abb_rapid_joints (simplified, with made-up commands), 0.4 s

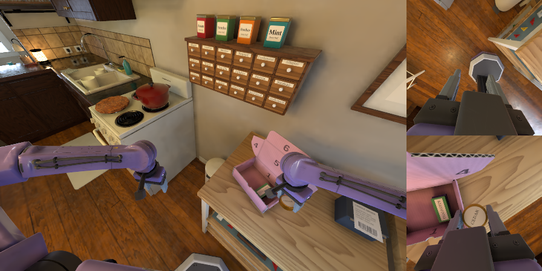R joints 110 68 63 130 -57 -114 152, 377 -284 124, -5 -26 -97, -80 -57 19, 54. L joints 136 65 39 136 -58 -86 87, 360 232 132, 0 0 -100, -1 -100 0, 60. Torso joints 780. Base. Camera 133 11 661, 72 10 -69, 13 -99 0
T_ROB_R: MoveAbsJ [110.3,67.6,62.9,130.4,-56.6,-114.1,152.2], v10, fine, tool0;
T_ROB_R: g_MoveTo 54.3;
T_ROB_L: MoveAbsJ [135.6,64.7,39.5,136.5,-58.3,-85.6,86.9], v10, fine, tool0;
T_ROB_L: g_MoveTo 60.2;
Set_torso [780.4];
Set_base [0.0,0.0,0.0];

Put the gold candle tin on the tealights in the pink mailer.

T_ROB_R: MoveAbsJ [99.0,52.2,65.1,120.3,-80.0,-100.0,155.5], v300, fine, tool0;
T_ROB_R: g_MoveTo 51.5;
T_ROB_L: MoveAbsJ [136.2,64.7,39.7,136.7,-57.7,-86.0,87.1], v10, fine, tool0;
Set_torso [777.8];
Set_base [-0.1,0.0,0.0];
